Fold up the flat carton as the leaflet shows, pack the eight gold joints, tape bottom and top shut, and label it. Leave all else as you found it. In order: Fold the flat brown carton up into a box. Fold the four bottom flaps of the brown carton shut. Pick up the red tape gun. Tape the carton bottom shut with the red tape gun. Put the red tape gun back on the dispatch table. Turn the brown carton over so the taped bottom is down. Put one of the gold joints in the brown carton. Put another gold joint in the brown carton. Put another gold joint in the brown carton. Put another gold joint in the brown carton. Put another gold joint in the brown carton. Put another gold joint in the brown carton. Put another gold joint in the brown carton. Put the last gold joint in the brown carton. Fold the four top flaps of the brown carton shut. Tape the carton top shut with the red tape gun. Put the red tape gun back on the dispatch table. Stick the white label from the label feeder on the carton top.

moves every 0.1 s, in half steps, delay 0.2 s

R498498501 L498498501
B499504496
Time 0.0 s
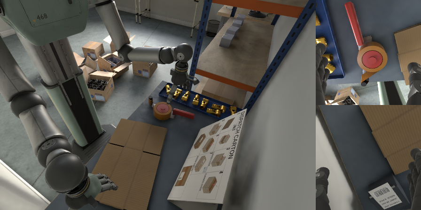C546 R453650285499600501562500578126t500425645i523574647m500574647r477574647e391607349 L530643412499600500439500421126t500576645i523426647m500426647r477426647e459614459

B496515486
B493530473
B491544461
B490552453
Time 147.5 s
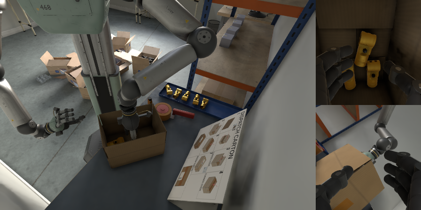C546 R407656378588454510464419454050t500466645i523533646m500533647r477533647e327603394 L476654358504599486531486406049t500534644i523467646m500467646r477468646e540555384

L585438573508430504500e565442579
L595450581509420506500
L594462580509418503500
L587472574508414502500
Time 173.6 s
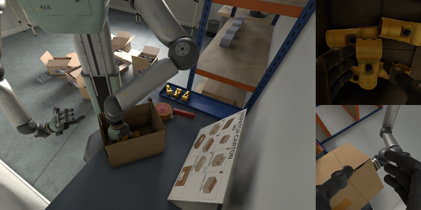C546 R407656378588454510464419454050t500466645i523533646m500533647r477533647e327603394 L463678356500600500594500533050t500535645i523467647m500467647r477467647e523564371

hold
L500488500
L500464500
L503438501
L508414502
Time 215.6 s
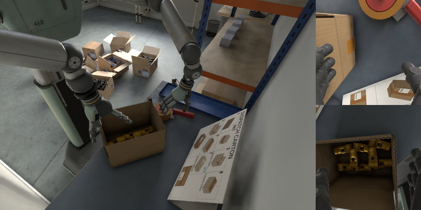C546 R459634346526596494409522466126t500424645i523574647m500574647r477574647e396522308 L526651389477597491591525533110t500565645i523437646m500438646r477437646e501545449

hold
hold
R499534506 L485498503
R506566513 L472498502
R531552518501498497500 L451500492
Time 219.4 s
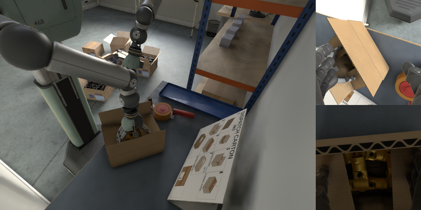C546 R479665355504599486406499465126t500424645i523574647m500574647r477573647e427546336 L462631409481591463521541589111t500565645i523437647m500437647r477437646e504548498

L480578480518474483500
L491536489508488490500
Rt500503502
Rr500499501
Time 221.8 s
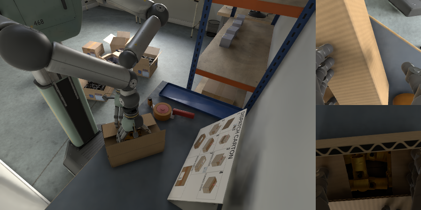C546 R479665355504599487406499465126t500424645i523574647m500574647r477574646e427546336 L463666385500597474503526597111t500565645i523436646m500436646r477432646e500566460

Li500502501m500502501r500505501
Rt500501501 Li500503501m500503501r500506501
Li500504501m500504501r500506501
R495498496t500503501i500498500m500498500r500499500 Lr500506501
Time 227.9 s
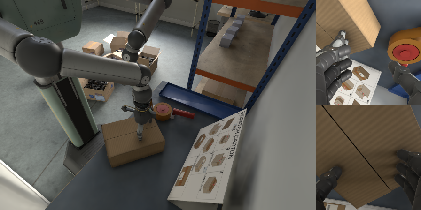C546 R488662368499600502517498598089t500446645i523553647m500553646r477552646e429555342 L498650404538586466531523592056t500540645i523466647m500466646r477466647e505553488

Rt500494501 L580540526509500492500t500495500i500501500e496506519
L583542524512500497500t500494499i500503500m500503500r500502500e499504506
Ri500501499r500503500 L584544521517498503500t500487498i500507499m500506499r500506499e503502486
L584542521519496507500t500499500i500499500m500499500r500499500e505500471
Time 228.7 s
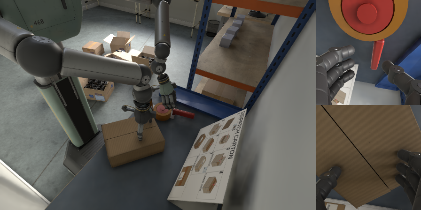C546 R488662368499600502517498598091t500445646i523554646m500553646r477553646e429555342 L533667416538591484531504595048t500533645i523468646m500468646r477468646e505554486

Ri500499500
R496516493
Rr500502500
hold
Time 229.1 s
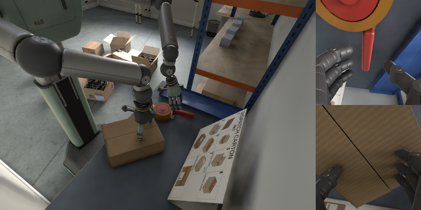C546 R488662368499600502517498599091t500445645i523553647m500553646r477554647e428555342 L537668417536593489529500596049t500534645i523467646m500467646r477467647e505554484

L501500497
L501502494
Rt500496500
Rr500501500
hold
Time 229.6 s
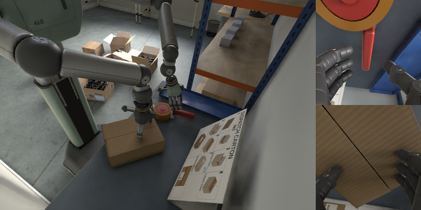C546 R488662368499600502517498599091t500445645i523553647m500553646r477554647e428555342 L537668417536593489529500596049t500534645i523467646m500467646r477467647e505554483

hold
Rr500501500 L496526501t500497500i500502500m500502500r500503500
Rr500501499 L489552502t500495500i500505500m500505500r500505500
L489562502t500495500
L496554498t500495500i500505500m500505500r500505500
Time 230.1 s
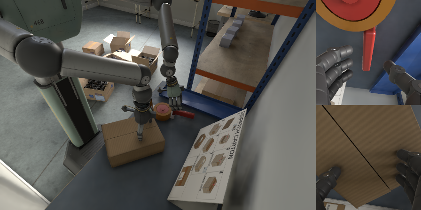C546 R488662368499600502517498599091t500445645i523553647m500553646r477554647e429555342 L536674417536593489529500596046t500532645i523469646m500469646r477469647e504558482

Rr500501500 L499540498t500495500i500505500m500505500r500505500
Rr500500501 L497526499t500494500i500505500m500505500r500505500e497512485
Rt500497500 L495514503t500495500i500505500m500504500r500505500
Lt500495500i500505500m500504500r500505500
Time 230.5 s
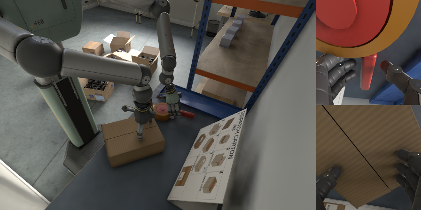C546 R488662368499600502517498599091t500445645i523553647m500553646r477554646e429555342 L536683417536593489529500596036t500528645i523473646m500474646r477474647e503563479

Rr500499500 Lt500495500i500505500m500504500r500505500
Lt500495500i500505500m500504500r500505500
Lt500495500i500505500m500504500r500505500
Lt500495500i500506500m500504500r500505500
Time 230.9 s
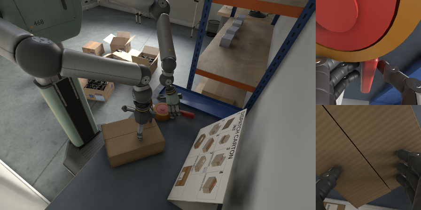C546 R488662368499600502517498599091t500445645i523553647m500553646r477554646e429555342 L536683417536593489528501596025t500522645i523475647m500479646r477480647e503563479

Rr500498500 Lt500499500m500504500r500501500
Li500506499m500504500
Rr500498501 Lt500500499i500507499m500499500r500500499
Lm500499500
Ri500501500r500497501
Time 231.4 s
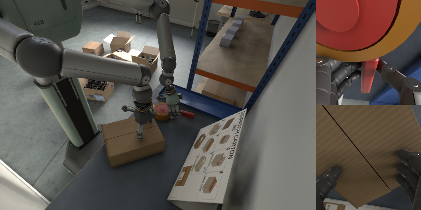C546 R488662368499600502517498599091t500445645i523553647m500553646r477554646e429555342 L536683417536593489528501596020t500520645i523477647m500483647r477482647e503563478

Li500506500
hold
Li500505500r500499500
Rt500498501 Li500506500
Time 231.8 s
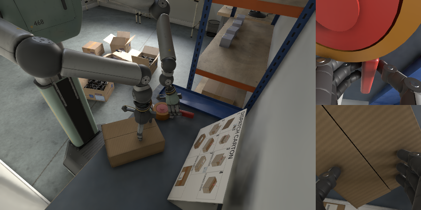C546 R488662368499600502517498599091t500445645i523553647m500553646r477554647e429555342 L536684417536593489529500596021t500520645i523481647m500482647r477482646e503563479

Li500506499
Lt500493498i500504498m500504499r500503499
Rr500497501 Lt500481492i500509496m500510497r500510497
Lt500470485i500515493m500516494r500515495
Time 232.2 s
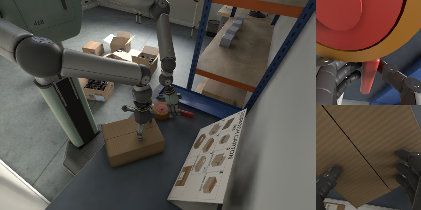C546 R488662368499600502517498599091t500445645i523553647m500553646r477554647e429555342 L536684418536593489529500596020t500520645i523484647m500483647r477482646e503563479

Rt500499500 Lt500469483i500517492m500516493r500516494
Lt500474487i500515494m500514494r500513495
Lt500479490i500512495m500511496r500511496
L498498497
Rr500496500 Lt500477489i500513495m500512496r500512496
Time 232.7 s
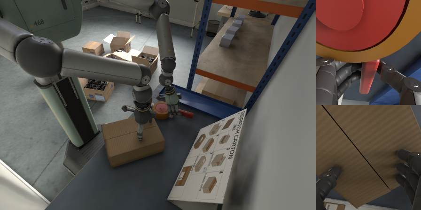C546 R488662368499600502517498599091t500445645i523553647m500553646r477554647e429555342 L536684418536593489529500596016t500518644i523485646m500484646r477483646e503563479

L498498497t500474487i500515495m500514495r500514495
Lt500471485i500516494m500516494r500515495
Lt500470484i500517493r500516494
hold
Rt500500501
hold
hold
Rr500495501
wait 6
L498486504489500498500t500475488i500514495m500514495r500514495
Rt500501500 L495470511477500494500t500479491i500512496m500511496r500511496
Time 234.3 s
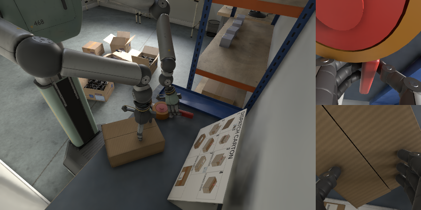C546 R488662368499600502517498599091t500445645i523553647m500553646r477554647e429555342 L536684417536593489530500596016t500518644i523485646m500484646r477483646e503563479

Rr500494500 L495458518468498492500t500476489i500513495m500513495r500514495
L493452519461500492500t500474486i500516493m500516493r500516493
L491448523457500490500t500471484i500518492m500518492r500518492
Rr500495501 L488446529455500489500r500518493e462500616
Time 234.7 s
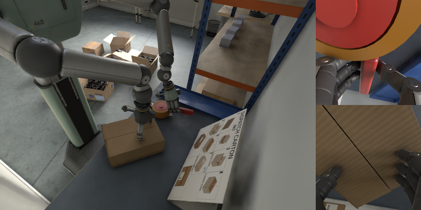C546 R488662368499600502517498599091t500445645i523553647m500553646r477553646e429555342 L535676420541586469530519593016t500517644i523485647m500484647r477483646e502560497

L489446534455500489500
Ri500499500 L489444538453500488500t500472485
Rr500496501 L489440538455500489500
L483438533458502492500
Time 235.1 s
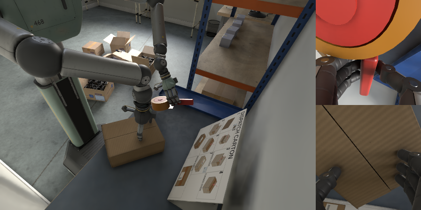C546 R488662368499600502517498598090t500445645i523553647m500553646r477552646e428555342 L533666426547570447532543584016t500517644i523485647m500484646r477483646e493559520

L453448502468510492500
L420460469479520490500e483514518
L404468453483524489500
L401474453483524492500
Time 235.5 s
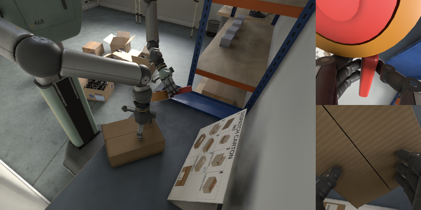C546 R488662368499600502517498598090t500445645i523553647m500553646r477552647e428555341 L525654430548550428541560569016t500517644i523485647m500484646r477483646e487560529

Rt500500501r500496501 L401476453482524491500
L400478454482522488500
L402480454482520488500
Rt500500501 L400482454482520488500e503544465
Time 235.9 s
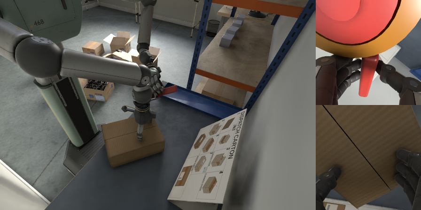C546 R488662368499600502517498598090t500446645i523553647m500553646r477553647e428555341 L504648419538536415558563552016t500517644i523485647m500484646r477483646e486567527

Rr500497500 L399484452483518485500
L399484452482516483500e488562467
L401488453483516482500e479568468
L400488451482514481500e480568458
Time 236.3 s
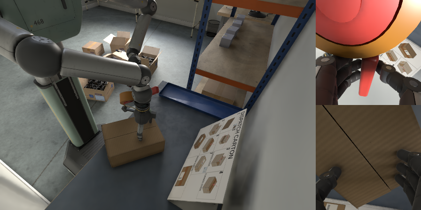C546 R488662368499600502517498598090t500446645i523553647m500553646r477553647e429555342 L479644407528518406573560533016t500517644i523486647m500484646r477483646e485579519

L401490448484510479500e477570448
L401492448486508478500e471570442
L400492446485508477500e457572449
L403492447485506474500e445572457
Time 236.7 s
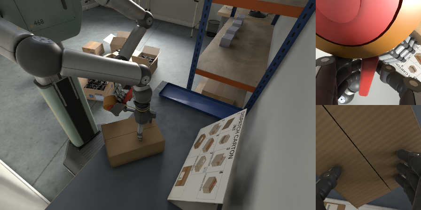C546 R488662368499600502517498599090t500445645i523553647m500553646r477552646e429555342 L460642397522503403584551521016t500517644i523486647m500484646r477483646e480595508

Rr500498501 L402494443487502470500e443570447
L404496439491500468500e437566445
L405496436493498464500e430560448
Rt500499501 L408496434493496461500e429554439
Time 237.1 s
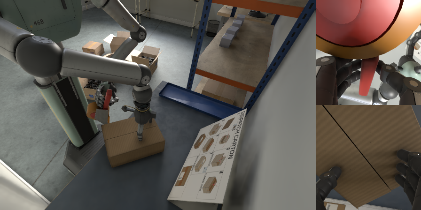C546 R488662368499600502517498599090t500446645i523553647m500553646r477553647e429555342 L436641383518487402595529513016t500517644i523486647m500484646r477483646e467610497

L412496429496494457500
L419494424499490455500e424538435
Rr500498500 L425494420501488451500e425530434
Rt500499500 L432494416503488447500
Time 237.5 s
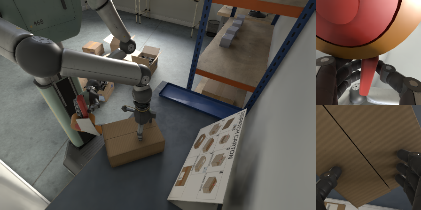C546 R488662368499600502517498599090t500446645i523553647m500553646r477553647e429555342 L417640368517479404598498518016t500517644i523485647m500484646r477483646e450621483

L444492412505488446500
L458488411508488447500
Rt500498500 L470484407510486446500
L479484413510488450500
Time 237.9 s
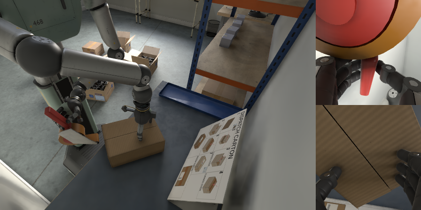C546 R488662368499600502517498599090t500446645i523553647m500553646r477553647e429555342 L405638348517475405587459526016t500517644i523485647m500484646r477483646e438624465

L488490450506494470500
hold
L501498502502500499500
Rt500497500 L501498502502500499500t500473486r500518492
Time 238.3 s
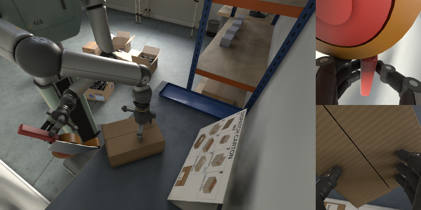C546 R488662368499600502517498599089t500446645i523553647m500553646r477553646e429555342 L402636336516476404573438528016t500517644i523484647m500484646r477483646e434622455

hold
L503500501501500497500
R497516495 L514502507501500494500e522496500
R497518495 L530506516501502490500
